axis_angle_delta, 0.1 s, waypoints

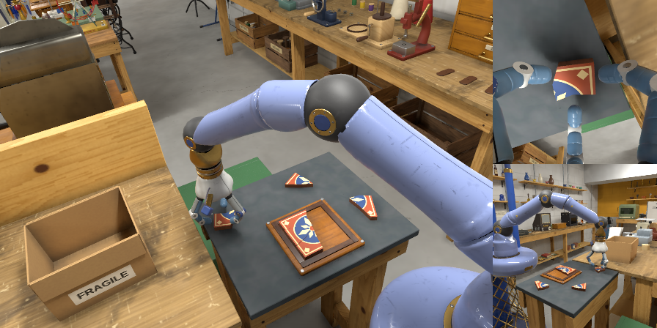R 579 277 30, -1 -1 -100, 86 51 -1, 55, tips 0 -35 137, 31 18 137, -31 18 137. Base. Camera -45 410 693, 74 -26 -63, -42 -90 -12

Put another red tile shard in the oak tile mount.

position: 0.0 0.0 0.0; rotation: 0.24 -0.52 -0.82 1.0; gripper: 5.5; thumb: 0.0 0.0 0.0; index: 0.0 0.0 -0.1; middle: 0.0 0.0 0.0
base: 0.0 0.0 0.1
